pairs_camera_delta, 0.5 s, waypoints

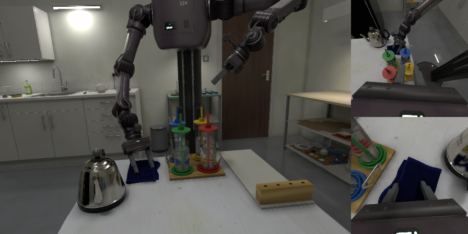R -126 204 839, 36 89 -27, -81 16 -56, 60. L 158 -145 842, -67 69 28, 17 -23 96, 21. Base. Camera 395, -4 -97 -22

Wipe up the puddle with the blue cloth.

R: position x=+20 y=-2 z=+20 rotation rx=+0.5 ry=+0.0 rz=+0.4 | L: position x=+0 y=+0 z=+1 rotation rx=-0.1 ry=+0.0 rz=-0.1 | base forward=+0 left=+0 turn_left=+0.0
